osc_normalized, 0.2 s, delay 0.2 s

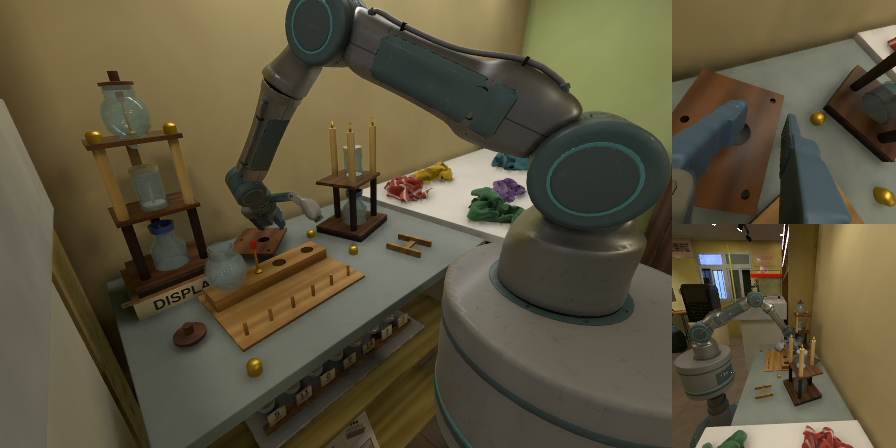R 654 320 79, 63 -32 -71, -40 -92 6, 46. Base. Camera -227 411 453, 87 -27 -41, -32 -95 -6

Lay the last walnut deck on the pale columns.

[0.000, -0.004, -0.085, 0.000, 0.000, 0.000, -0.01, 0.000, 0.000, 0.000]
